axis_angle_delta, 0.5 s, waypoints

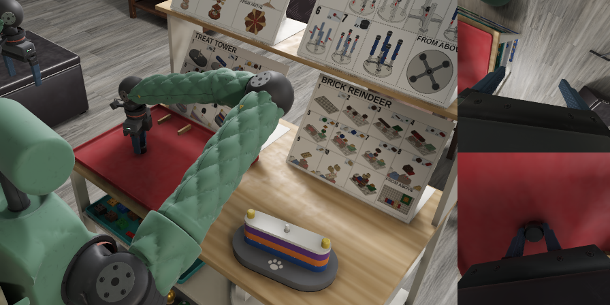R 623 197 25, 0 0 -100, 97 26 0, 36. L 517 552 226, 0 0 -100, 0 100 0, 110. Camera -339 -710 989, 68 40 -61, 52 -86 1

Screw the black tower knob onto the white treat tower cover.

right position: -1.0 -3.7 5.0; rotation: -0.01 0.02 1.00 6.3; gripper: 2.5
left position: 0.0 0.0 0.0; rotation: 0.63 -0.78 0.02 0.1
